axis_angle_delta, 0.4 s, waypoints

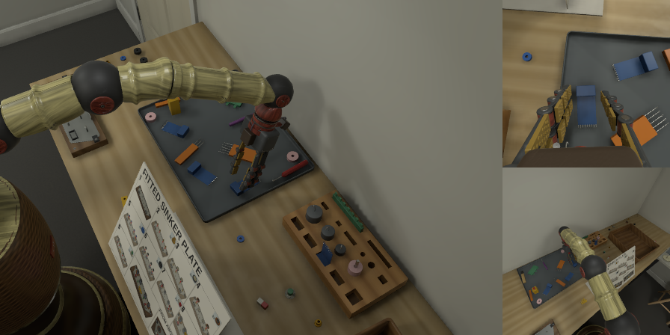R 748 35 61, -37 -17 -92, -42 91 0, 49. Base. Camera 609 -743 1196, 12 57 -81, 98 -22 -1

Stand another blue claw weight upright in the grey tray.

position: 0.0 -0.1 -2.9; rotation: -0.65 -0.10 -0.75 0.3
base: 0.0 0.0 0.0
